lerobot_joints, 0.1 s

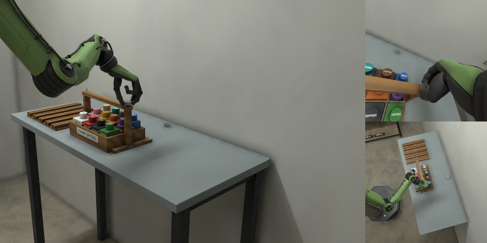R joints 4 35 101 -87 58, 463 -442 180, -5 -7 -100, 55 -83 3, 20, tips 15 28 124, 24 63 125, 7 64 125, -10 41 64. Torso joints 923. Base. Camera -808 -908 557, 93 19 -32, 21 -98 4
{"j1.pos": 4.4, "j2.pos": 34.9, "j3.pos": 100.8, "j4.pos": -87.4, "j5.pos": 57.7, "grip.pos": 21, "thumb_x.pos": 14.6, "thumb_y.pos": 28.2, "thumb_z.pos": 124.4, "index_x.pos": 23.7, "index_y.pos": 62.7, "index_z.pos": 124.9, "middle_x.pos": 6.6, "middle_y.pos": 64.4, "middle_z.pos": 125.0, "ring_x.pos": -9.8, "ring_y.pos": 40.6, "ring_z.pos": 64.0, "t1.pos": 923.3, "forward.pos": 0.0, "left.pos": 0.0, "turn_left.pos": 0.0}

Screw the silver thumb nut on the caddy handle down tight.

{"j1.pos": 7.6, "j2.pos": 33.8, "j3.pos": 98.0, "j4.pos": -95.2, "j5.pos": 77.3, "grip.pos": 6, "thumb_x.pos": 16.6, "thumb_y.pos": 41.2, "thumb_z.pos": 121.3, "index_x.pos": 22.7, "index_y.pos": 57.7, "index_z.pos": 123.9, "middle_x.pos": 5.6, "middle_y.pos": 58.4, "middle_z.pos": 123.0, "ring_x.pos": -9.8, "ring_y.pos": 40.6, "ring_z.pos": 61.0, "t1.pos": 923.3, "forward.pos": -0.1, "left.pos": 0.0, "turn_left.pos": 0.0}
